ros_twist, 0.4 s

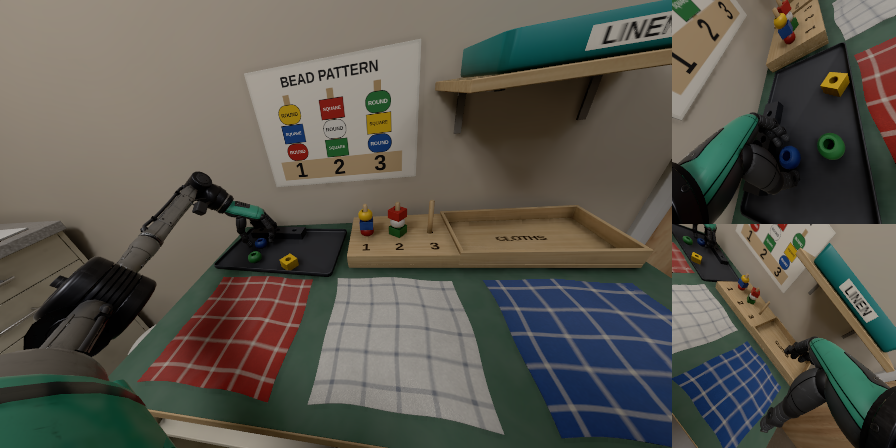R 515 -189 265, 9 0 -100, 74 67 7, 96, tips 15 -12 123, 21 106 124, 4 106 125, -13 107 122, -28 104 102. L 543 582 28, -1 -1 -100, -74 67 0, 46, tips 15 -17 125, 24 -77 126, 6 -77 125, -10 -40 66, -22 -39 59. Base. Head 32 17. Camera 201 49 380, 71 50 -50, 50 -85 -14

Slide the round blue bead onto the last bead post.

right_twist: {linear: {x: 0.000, y: 0.000, z: 0.000}, angular: {x: 0.00, y: 0.00, z: 0.00}}
right_gripper: {position: 0.096}
right_thumb: {thumb_x: 0.000, thumb_y: 0.000, thumb_z: 0.000}
right_index: {index_x: 0.000, index_y: 0.000, index_z: 0.000}
right_middle: {middle_x: 0.000, middle_y: 0.000, middle_z: 0.000}
right_ring: {ring_x: 0.000, ring_y: 0.000, ring_z: 0.000}
right_little: {little_x: 0.000, little_y: 0.000, little_z: 0.000}
left_twist: {linear: {x: -0.001, y: -0.002, z: -0.011}, angular: {x: 0.00, y: 0.00, z: 0.00}}
left_gripper: {position: 0.042}
left_thumb: {thumb_x: 0.000, thumb_y: -0.007, thumb_z: 0.000}
left_index: {index_x: 0.000, index_y: 0.008, index_z: 0.000}
left_middle: {middle_x: 0.000, middle_y: 0.008, middle_z: 0.000}
left_ring: {ring_x: 0.000, ring_y: 0.000, ring_z: 0.000}
left_little: {little_x: 0.000, little_y: 0.000, little_z: 0.000}
cmd_vel: {linear: {x: 0.000, y: 0.000}, angular: {z: 0.000}}
head: {pan: 0.00, tilt: 0.00}
